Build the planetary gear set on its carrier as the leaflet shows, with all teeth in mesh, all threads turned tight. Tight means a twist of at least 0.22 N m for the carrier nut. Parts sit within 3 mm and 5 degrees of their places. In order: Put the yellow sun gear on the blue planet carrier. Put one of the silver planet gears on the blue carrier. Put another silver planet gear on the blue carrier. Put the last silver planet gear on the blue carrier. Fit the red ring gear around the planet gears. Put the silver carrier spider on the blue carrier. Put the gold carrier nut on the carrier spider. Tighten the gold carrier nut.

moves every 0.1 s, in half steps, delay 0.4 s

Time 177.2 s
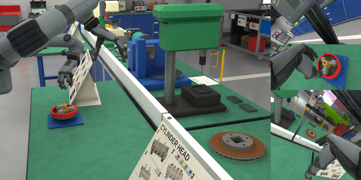C520 R474579553500600500600500502096t517487622i529606623m506607625r482607621e426543467 L407639647504600497538501592045t517484624i526423625m506423625r487460567e331587682

hold
hold
hold
hold
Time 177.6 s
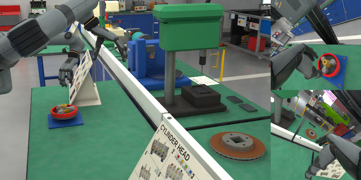C520 R474579554500600500600500502096t517487622i529606623m506607625r482607621e426543468 L407637649504600497538501592045t517484624i526423625m506423625r487460567e332586682

hold
hold
hold
hold
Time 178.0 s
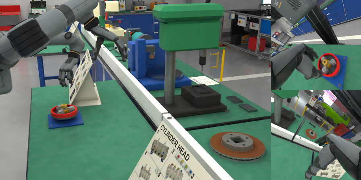C520 R474579554500600500600500502096t517487622i529606623m506607625r482607621e426543468 L407637649504600497538501592045t517484624i526423625m506423625r487460567e332586682

hold
hold
hold
hold
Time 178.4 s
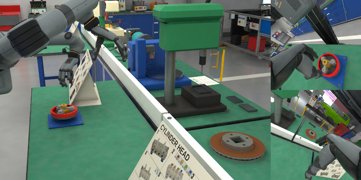C520 R474579554500600500600500502096t517487622i529606623m506607625r482607621e426543468 L407637649504600497538501592045t517484624i526423625m506423625r487460567e332586682

done
